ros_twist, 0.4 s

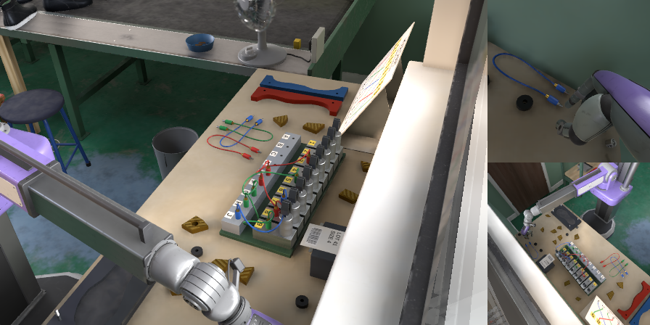R 934 -118 58, 0 18 -98, 100 -4 0, 9, tips 15 28 122, 15 67 123, 6 36 86, -9 31 79, -18 32 70. Base. Camera 1142 -647 962, -34 71 -61, 92 40 -4

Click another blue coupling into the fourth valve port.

twist: {linear: {x: -0.004, y: 0.000, z: 0.004}, angular: {x: 0.00, y: 0.00, z: 0.00}}
gripper: {position: 0.009}
thumb: {thumb_x: 0.000, thumb_y: 0.000, thumb_z: 0.000}
index: {index_x: 0.000, index_y: 0.000, index_z: 0.000}
middle: {middle_x: 0.000, middle_y: 0.000, middle_z: 0.000}
ring: {ring_x: 0.000, ring_y: 0.000, ring_z: 0.000}
little: {little_x: 0.000, little_y: 0.000, little_z: 0.000}
cmd_vel: {linear: {x: 0.013, y: 0.000}, angular: {z: 0.000}}
